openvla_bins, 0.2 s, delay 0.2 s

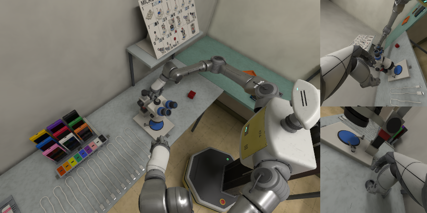R -27 -73 1173, -9 54 84, -78 48 -40, 53, tips 13 16 134, 26 85 135, 7 85 135, -11 44 71. L -16 182 666, -27 3 96, -39 91 -14, 48, tips 13 -19 134, 25 -83 135, 7 -83 135, -11 -44 71. Base. Camera 995, 7 -55 -83

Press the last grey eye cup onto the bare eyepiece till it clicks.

127 127 129 127 130 128 130 128 128 128 128 128 128 128 128 128 128 128 128 128 128 128 128 128 128 117 128 128 128 128 128 128 128 128 128 128 128 128 128 128 128
